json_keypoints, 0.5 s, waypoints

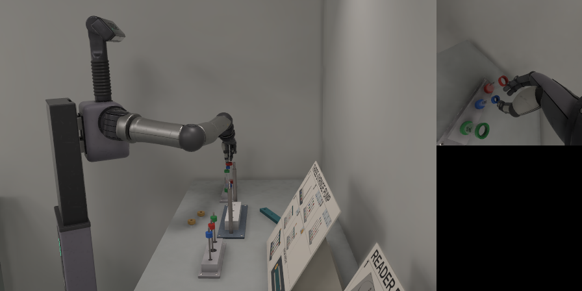R 523 -75 153, -1 0 -100, 64 77 0, 21, tips 13 24 104, 19 58 105, 5 58 104, -9 34 55. Base. Camera -221 -1709 604, 39 90 -21, 91 -40 -4
{"arm": {"points": [524.3, -74.8, 273.0, 510.2, -90.6, 153.1, 536.4, -58.7, 152.9], "thumb": [13.0, 24.4, 103.5], "index": [19.4, 58.2, 104.8], "middle": [5.2, 58.4, 104.5], "ring": [-8.6, 33.8, 54.9]}, "base": [0.0, 0.0, 0.000]}

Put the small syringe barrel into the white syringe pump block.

{"arm": {"points": [522.9, -73.7, 268.0, 506.8, -92.3, 148.1, 537.7, -54.8, 148.0], "thumb": [12.2, 18.8, 104.3], "index": [20.3, 60.0, 105.7], "middle": [5.1, 60.0, 105.2], "ring": [-8.6, 33.5, 54.9]}, "base": [0.1, 0.0, 0.000]}
